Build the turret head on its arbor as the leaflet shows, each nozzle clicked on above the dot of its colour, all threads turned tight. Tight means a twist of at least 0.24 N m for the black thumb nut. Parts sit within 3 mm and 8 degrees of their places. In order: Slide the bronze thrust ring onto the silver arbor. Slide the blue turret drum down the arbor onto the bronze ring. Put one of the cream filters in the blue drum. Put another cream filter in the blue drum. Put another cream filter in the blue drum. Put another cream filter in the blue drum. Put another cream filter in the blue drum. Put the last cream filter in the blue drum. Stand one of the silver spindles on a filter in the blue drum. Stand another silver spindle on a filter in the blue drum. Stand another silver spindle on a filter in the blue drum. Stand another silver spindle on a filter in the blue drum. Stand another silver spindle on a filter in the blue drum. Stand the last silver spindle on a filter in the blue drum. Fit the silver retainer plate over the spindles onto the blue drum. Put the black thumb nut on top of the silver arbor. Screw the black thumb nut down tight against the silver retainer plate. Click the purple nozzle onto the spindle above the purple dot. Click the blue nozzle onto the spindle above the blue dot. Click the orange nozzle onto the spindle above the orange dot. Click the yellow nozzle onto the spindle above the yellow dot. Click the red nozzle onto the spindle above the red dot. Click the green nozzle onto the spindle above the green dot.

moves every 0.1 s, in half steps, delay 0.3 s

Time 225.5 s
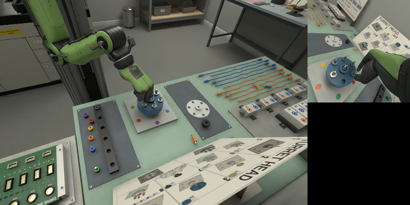C548 R493596344500600500579500439005t515533624i516561625m507546563r490543556e412579386

R396522510502520501500t500499500m500498504r500499505
R396526510501518503500m500499504r500499505
R399528509499516502500
R401530510500514500500
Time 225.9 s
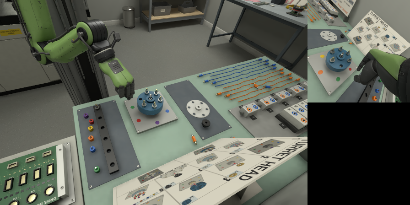C548 R473597346500600500570500429007t515531624i515563625m507543569r490541562e392579386

R410534509m499501502
R429536506
R457534505499496502500
R480528502
